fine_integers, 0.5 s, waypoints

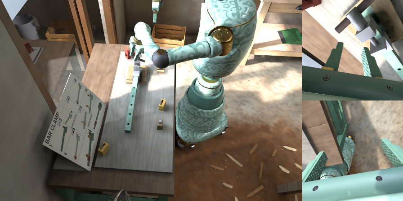R 420 -296 197, 1 0 -100, -1 -100 0, 110. L 533 95 152, 30 2 -95, -57 81 -16, 38. Base. Camera 337 1235 1171, 4 -62 -79, -100 -8 0
41978,-29641,19706,-31388,125,-223,10958,53281,9529,15209,-8860,27041,-1039,3777,0,0,0

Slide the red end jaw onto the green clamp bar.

41973,-29618,19718,-31382,125,-218,10958,55717,4645,15231,-16936,24500,-2145,3777,1,6,1
